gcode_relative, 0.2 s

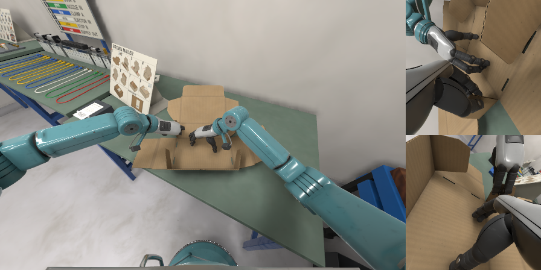R 529 -1 815, 1 1 -100, 38 93 2, 92, tips 15 -9 124, 21 99 126, 5 97 124. L 576 124 860, 60 1 -80, -2 100 0, 3, tips 15 -37 124, 22 -55 125, 4 -56 125. Base. Head 0 49. Camera 168 0 1302, 66 0 -75, 0 -100 0

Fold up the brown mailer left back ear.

T1 G91 G1 X0.0 Y0.0 Z0.0 A0.0 B0.0 C0.0 S88.3
T2 G91 G1 X0.0 Y0.0 Z0.0 A0.0 B0.0 C0.0 S13.7
T2 M100 (thumb) -0.1 5.6 0.0
T2 M100 (index) 0.2 -5.2 0.0
T2 M100 (middle) 0.0 -3.4 0.0
